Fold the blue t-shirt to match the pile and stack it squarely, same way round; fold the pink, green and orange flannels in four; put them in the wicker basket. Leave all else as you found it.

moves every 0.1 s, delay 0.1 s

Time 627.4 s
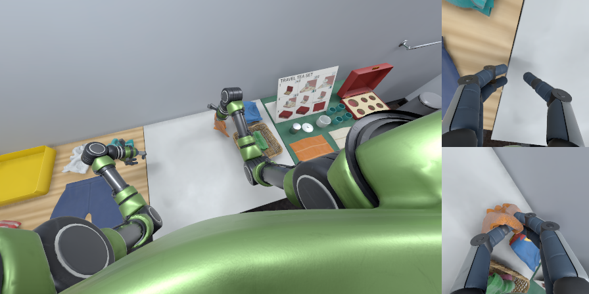C564 R497677391483579559536449578000t500494645i512506647m488508647e539648292 L388694325496599514590497544026t500522646i512479647m488479647e430653245

R481475481494517511500
R481476481493518511500
R481476480493518511500
R480476480493518511500
R480476479494517511500
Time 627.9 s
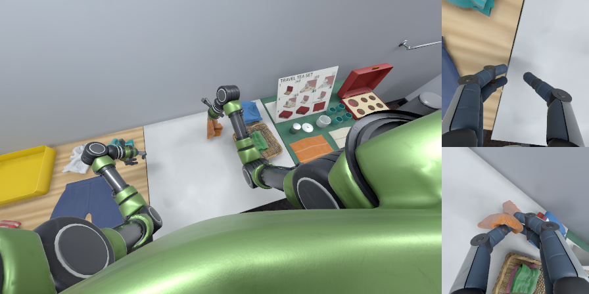C564 R489667383486582556562463570000t500494645i512506647m488508647e537649290 L388694325496599514590497544026t500522646i512479647m488479647e430653245

R479477479494517511500
R479478478494517512500
R479479478493518512500
R478479477493518511500
R477479477493518510500
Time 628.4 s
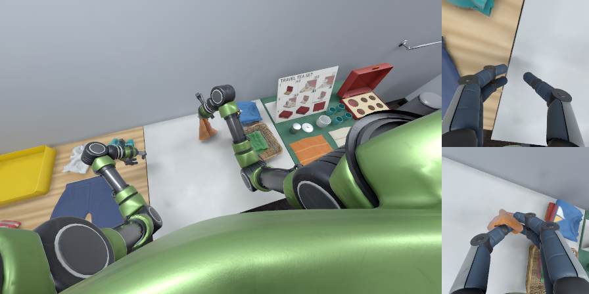C564 R479658374486585552582481554000t500494645i512505647m488508647e536650287 L388694325496599514590497544026t500522646i512479647m488479647e430653245

R476479477494517509500
R475480477494517509500
R474480476494517508500
R474480475493517508500
R473481474493516507500
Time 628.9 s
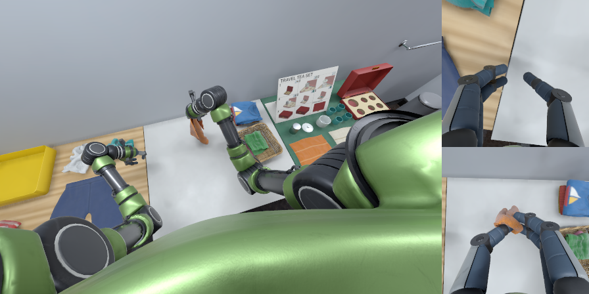C564 R469650365488588547595496532000t500494645i512505646m488508647e532649286 L388694325496599514590497544026t500522646i512479647m488479647e430653245

R472481474493516507500
R470482473493517507500
R470482473493517508500
R471483474493516507500
R473485475494515507500
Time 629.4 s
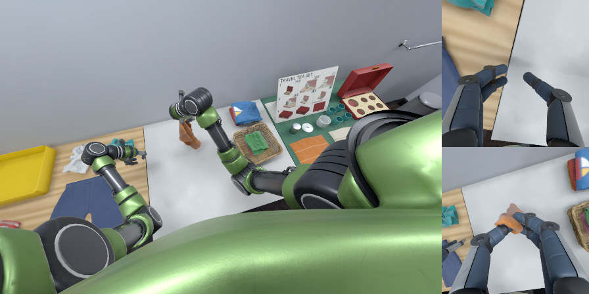C564 R456643354490591540599508508000t500494645i512505646m488508647e525648285 L388694325496599514590497544026t500522646i512479647m488479647e430653245

R477488479495512505500
R482490483496510504500
R490494490
hold
R500498498500501501500
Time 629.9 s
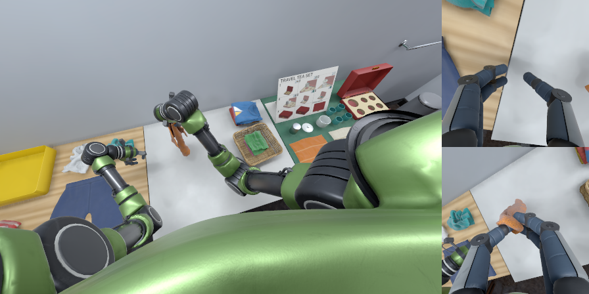C564 R448638347490593536599514492000t500494645i512505646m488508647e520647284 L388694325496599514590497544026t500522646i512479647m488479647e431653245

R501499499
hold
hold
hold
hold
